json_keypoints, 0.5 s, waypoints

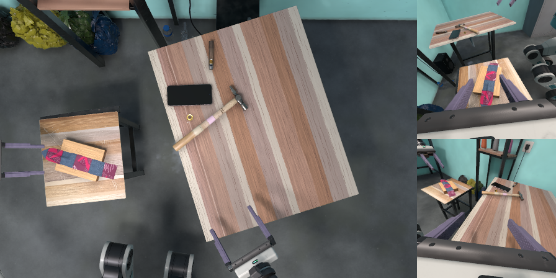R 427 -288 719, 64 54 -54, 65 -76 0, 128. L 523 377 655, 14 -78 -61, -99 -17 0, 76. Camera 615 -193 1933, 5 2 -100, 15 -99 -1
{"right": {"points": [350.4, -353.5, 784.1, 379.1, -231.9, 718.7, 475.2, -344.5, 719.1]}, "left": {"points": [506.7, 470.9, 727.5, 475.6, 368.8, 654.7, 570.3, 385.1, 654.8]}}

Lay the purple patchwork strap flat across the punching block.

{"right": {"points": [351.3, -352.6, 784.3, 379.4, -231.2, 718.4, 475.9, -343.4, 719.0]}, "left": {"points": [502.6, 477.0, 734.7, 473.2, 373.7, 662.7, 567.7, 391.6, 662.7]}}
